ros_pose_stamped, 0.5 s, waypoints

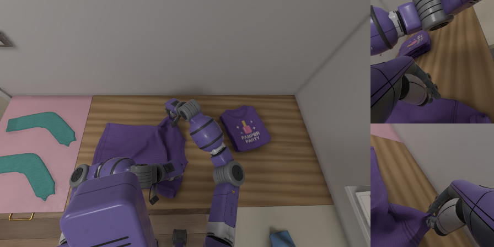R 697 -61 103, 5 4 -100, 81 59 7, 0, tips 17 47 121, 22 60 126, 5 56 124, -13 52 122. L 397 -85 112, 2 -3 -100, -48 88 -4, 0, tips 15 -59 118, 23 -47 123, 4 -50 124, -12 -51 122. Base. Camera 238 -102 903, 46 -3 -89, -1 -100 3
right_pose: {position: {x: 0.6971, y: -0.0614, z: 0.1025}, orientation: {x: 0.453, y: 0.891, z: 0.031, w: 0.015}}
right_gripper: {position: 0.0000}
right_thumb: {thumb_x: 0.0171, thumb_y: 0.0468, thumb_z: 0.1210}
right_index: {index_x: 0.0222, index_y: 0.0600, index_z: 0.1257}
right_middle: {middle_x: 0.0045, middle_y: 0.0560, middle_z: 0.1242}
right_ring: {ring_x: -0.0127, ring_y: 0.0524, ring_z: 0.1219}
left_pose: {position: {x: 0.3966, y: -0.0847, z: 0.1123}, orientation: {x: -0.245, y: 0.969, z: -0.017, w: 0.005}}
left_gripper: {position: 0.0000}
left_thumb: {thumb_x: 0.0149, thumb_y: -0.0591, thumb_z: 0.1180}
left_index: {index_x: 0.0227, index_y: -0.0471, index_z: 0.1228}
left_middle: {middle_x: 0.0042, middle_y: -0.0496, middle_z: 0.1237}
left_ring: {ring_x: -0.0124, ring_y: -0.0510, ring_z: 0.1219}
base: {forward: 0.0000, left: 0.0000, turn_left: 0.000}

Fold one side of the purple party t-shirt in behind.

right_pose: {position: {x: 0.6947, y: -0.0633, z: 0.0971}, orientation: {x: 0.453, y: 0.891, z: 0.031, w: 0.015}}
right_thumb: {thumb_x: 0.0182, thumb_y: 0.0606, thumb_z: 0.1152}
right_index: {index_x: 0.0204, index_y: 0.0440, index_z: 0.1197}
right_middle: {middle_x: 0.0045, middle_y: 0.0510, middle_z: 0.1222}
right_ring: {ring_x: -0.0127, ring_y: 0.0524, ring_z: 0.1220}
left_pose: {position: {x: 0.3977, y: -0.0922, z: 0.0942}, orientation: {x: -0.290, y: 0.957, z: -0.014, w: 0.004}}
left_gripper: {position: 0.0075}
left_thumb: {thumb_x: 0.0151, thumb_y: -0.0325, thumb_z: 0.1243}
left_index: {index_x: 0.0218, index_y: -0.0595, index_z: 0.1254}
left_middle: {middle_x: 0.0035, middle_y: -0.0592, middle_z: 0.1253}
left_ring: {ring_x: -0.0124, ring_y: -0.0612, ring_z: 0.1218}
base: {forward: -0.0001, left: 0.0001, turn_left: 0.000}
